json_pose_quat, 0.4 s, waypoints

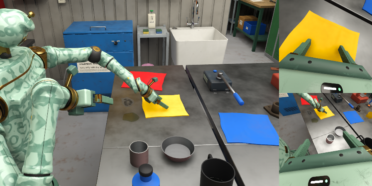R 384 -137 1212, 43 71 -56, 90 -31 30, 110. L 676 409 885, 71 21 -67, 27 -96 -1, 92. Camera 530 -854 1634, 1 88 -47, 100 -2 -2
{"right": {"position": [0.384, -0.137, 1.212], "rotation": [0.151, -0.675, -0.569, -0.445], "gripper": 0.110}, "left": {"position": [0.676, 0.409, 0.885], "rotation": [0.060, -0.905, -0.125, -0.403], "gripper": 0.092}}

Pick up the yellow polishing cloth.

{"left": {"position": [0.676, 0.409, 0.872], "rotation": [0.060, -0.903, -0.126, -0.406], "gripper": 0.089}}
